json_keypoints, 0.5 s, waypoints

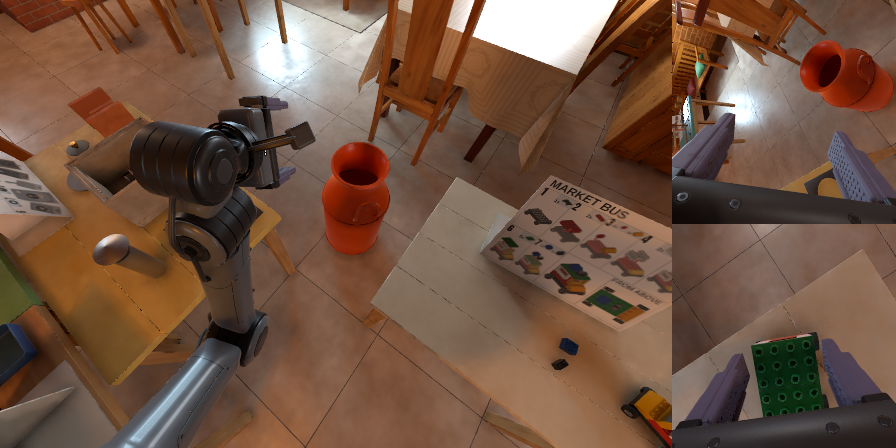R -20 -817 113, -29 -15 -94, -45 89 0, 74. L 540 74 482, 74 -27 -61, -64 -2 -77, 94. Base. Camera 222 -3 799, 44 -2 -90, -5 -100 0
{"right": {"points": [15.7, -798.5, 225.9, 1.6, -858.6, 112.8, -40.7, -774.8, 112.5]}, "left": {"points": [450.9, 106.0, 555.0, 503.8, 72.7, 437.8, 576.8, 75.5, 525.3]}, "base": [0.0, 0.0, 0.000]}

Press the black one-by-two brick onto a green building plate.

{"right": {"points": [30.1, -765.8, 251.1, 20.1, -812.1, 137.6, -17.0, -773.1, 137.7]}, "left": {"points": [450.7, 105.7, 555.8, 503.6, 72.4, 438.5, 576.5, 75.2, 526.1]}, "base": [0.1, 0.2, 0.000]}
